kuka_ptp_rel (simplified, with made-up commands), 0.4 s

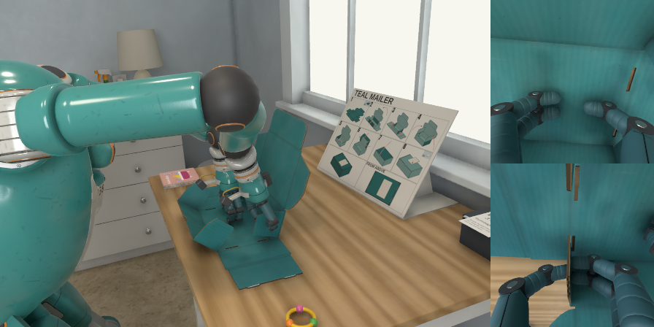R joints 107 54 -104 109 68 -58 -5, 508 -127 39, 29 1 -96, -4 100 -1, 0, tips 0 -11 127, 12 5 129, -12 4 129. L joints 82 34 -70 94 69 -86 -16, 460 28 2, 1 -1 -100, 2 100 -1, 30, tips 0 24 130, 12 -23 131, -12 -23 131. Torso joints 434. Base. Camera 180 -933 524, 31 89 -34, 93 -35 -7

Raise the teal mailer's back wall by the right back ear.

R: PTP_REL {A1 -1.39, A2 0.11, A3 -0.67, A4 2.85, A5 -6.92, A6 -0.37, A7 5.75}
L: PTP_REL {A1 0.01, A2 0.02, A3 0.00, A4 0.06, A5 -0.01, A6 -0.01, A7 0.04}
L: GRIP(37.4)
